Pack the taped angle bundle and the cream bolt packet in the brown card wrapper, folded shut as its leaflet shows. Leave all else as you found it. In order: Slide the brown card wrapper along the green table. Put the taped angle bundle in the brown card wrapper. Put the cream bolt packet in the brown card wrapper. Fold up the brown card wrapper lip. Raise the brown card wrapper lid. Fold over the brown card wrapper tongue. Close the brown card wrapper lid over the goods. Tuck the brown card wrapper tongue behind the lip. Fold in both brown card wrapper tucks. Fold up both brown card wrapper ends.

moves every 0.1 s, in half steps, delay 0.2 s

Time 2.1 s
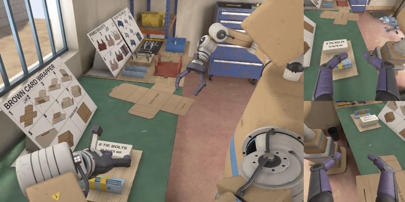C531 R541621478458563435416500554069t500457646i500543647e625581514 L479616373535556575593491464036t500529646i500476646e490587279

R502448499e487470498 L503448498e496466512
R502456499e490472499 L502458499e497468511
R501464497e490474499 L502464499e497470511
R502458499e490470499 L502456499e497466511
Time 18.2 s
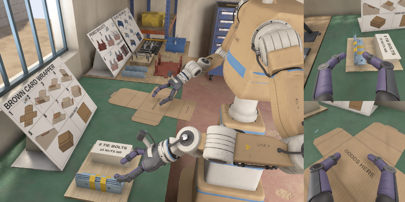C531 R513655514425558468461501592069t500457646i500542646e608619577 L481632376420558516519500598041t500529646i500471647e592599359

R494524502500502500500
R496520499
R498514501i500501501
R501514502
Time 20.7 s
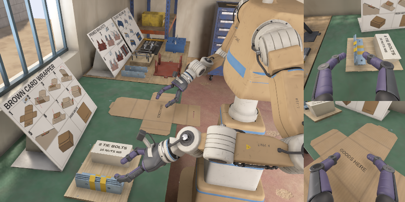C531 R518651503429558460451500587069t500456646i500541647e607620576 L481632376420558516519500598041t500529646i500471647e592599359

hold
hold
L493510504
L483526507
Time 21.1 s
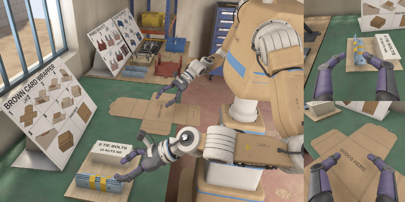C531 R518651503429557460451500587069t500456646i500542647e607620576 L481632376420558516519500598041t500529646i500471647e592599359

L472540510
L466550512
L462550513
L460548514
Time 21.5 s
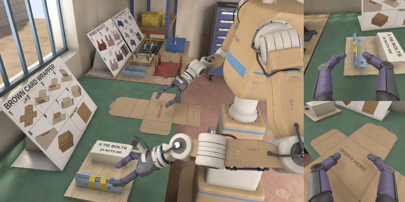C531 R518651503429558460451500587069t500456646i500542647e607620576 L476640378420558516519500598041t500529646i500471647e589602361

L462540511
L467530509
L471522508
L475516507
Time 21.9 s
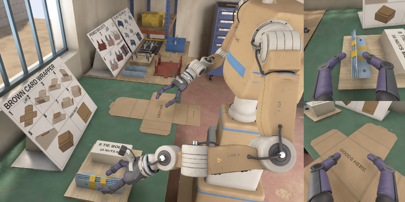C531 R518651503429557460451500587069t500456646i500542647e607620576 L467650380420558516519500598041t500529646i500471647e581607367

L487506504
hold
L502496501
Lt500496500i500505500
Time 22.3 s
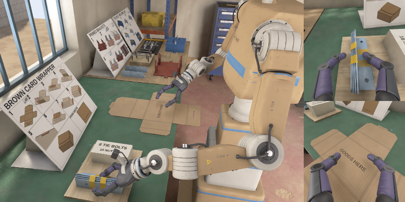C531 R518651503429557460451500587069t500456646i500542647e607620576 L463653381420558516519500598041t500529646i500471647e575608371

hold
Lt500496500i500505500
Lt500496500i500505500
Lt500496500i500505500
Lt500496500i500505500
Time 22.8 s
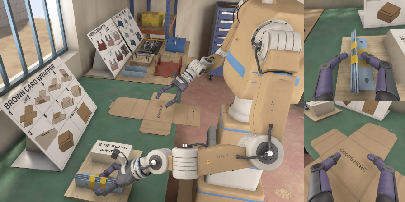C531 R518651503429557460451500587069t500456646i500542647e607620576 L463653381420558515519500598033t500525646i500475647e575608371

Lt500496500i500505500
Lt500496500i500505500
Lt500496500i500505500
Lt500496500i500505500
